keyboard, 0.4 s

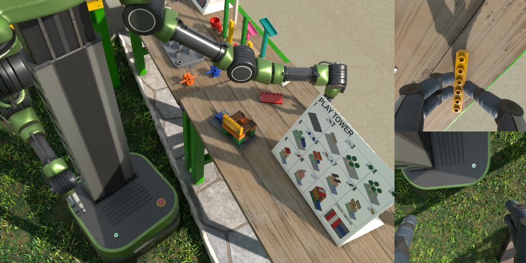R -506 1328 700, 0 100 0, 64 0 -76, 126, tips 0 -75 146, 12 74 147, -12 74 147. L 532 1123 1019, 0 100 0, 54 0 84, 9, tips 0 12 143, 12 -14 146, -12 -14 146. Base. Camera 1942, 0 79 62, 100 0 0

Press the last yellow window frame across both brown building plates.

L> a45 r49 s10 e2 j1 x9
